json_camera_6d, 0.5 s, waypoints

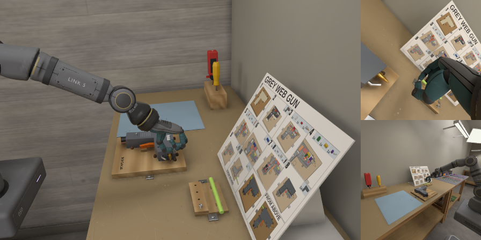R -15 89 877, 16 89 42, 98 -19 2, 1, tips 15 28 91, 15 47 92, 6 36 60. Base. Camera 535, -6 -91 -42
{"arm": {"position": [-0.015, 0.089, 0.877], "rotation": [-0.100, -0.414, 0.905, 0.982, -0.186, 0.024], "gripper": 0.001, "thumb": [0.015, 0.028, 0.091], "index": [0.015, 0.047, 0.092], "middle": [0.006, 0.036, 0.060]}, "base": [0.000, 0.000, 0.000]}

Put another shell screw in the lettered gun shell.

{"arm": {"position": [-0.070, 0.063, 0.985], "rotation": [-0.099, -0.414, 0.905, 0.982, -0.190, 0.020], "gripper": 0.001, "thumb": [0.015, 0.028, 0.090], "index": [0.015, 0.045, 0.091], "middle": [0.005, 0.036, 0.062]}, "base": [0.000, 0.000, 0.000]}
